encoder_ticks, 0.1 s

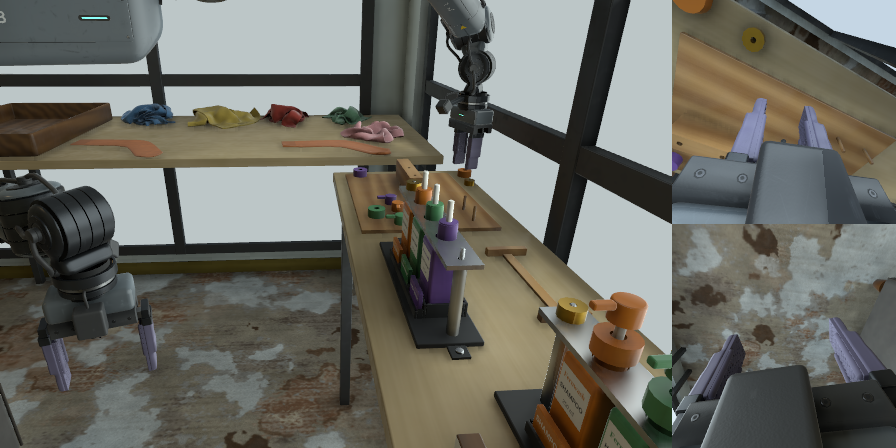R joints 7 -5 -37 91 0 -99 38, 391 24 751, 0 0 -100, 0 -100 0, 94. L joints 103 57 111 74 61 16 -134, 97 784 879, 0 -1 -100, 100 -1 0, 38. Torso joints 420. Base. Camera 938 128 1163, -85 34 -40, 37 93 1
2125,1988,1626,3080,2045,919,2477,94,3222,2691,3313,2888,2740,2227,528,38,420,0,0,2048

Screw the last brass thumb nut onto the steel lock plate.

2125,1989,1626,3080,2045,919,2477,94,3211,2813,3375,2737,2707,2299,614,38,420,0,0,2048
